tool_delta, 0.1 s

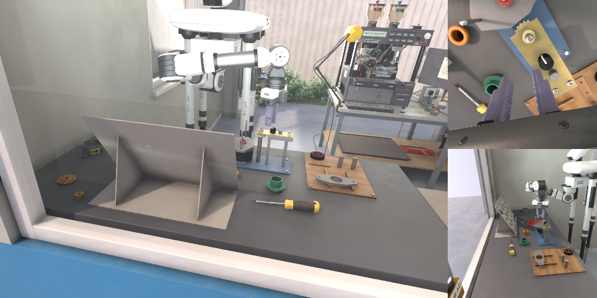R 180 322 930, 0 100 0, 57 0 82, 27. Base. Camera 517, 2 43 90, 100 -4 0

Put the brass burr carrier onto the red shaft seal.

R501499478500500500500 B500500500
